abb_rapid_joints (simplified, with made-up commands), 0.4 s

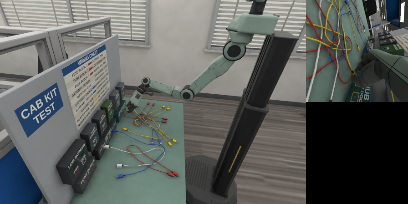R joints 2 27 71 46 -80 -120, 719 129 52, 55 15 -82, -26 97 0, 1, tips 22 43 148, 21 72 151, 9 54 75, -14 52 67. Torso joints 696. Base. Camera 145 1074 816, 31 -79 -53, -92 -39 4
MoveAbsJ [2.0,26.7,70.7,46.0,-79.9,-120.0], v10, fine, tool0;
g_MoveTo 1.2;
Set_thumb [21.9,42.9,148.5];
Set_index [21.0,72.1,150.7];
Set_middle [8.6,54.2,74.5];
Set_ring [-13.6,52.0,67.0];
Set_torso [696.4];
Set_base [0.0,0.0,0.0];

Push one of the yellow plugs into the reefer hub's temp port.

MoveAbsJ [2.0,29.8,66.0,46.9,-80.9,-123.3], v50, fine, tool0;
g_MoveTo 0.0;
Set_thumb [23.0,59.8,142.5];
Set_index [23.7,53.8,144.5];
Set_middle [8.6,54.2,75.4];
Set_ring [-13.6,51.4,66.5];
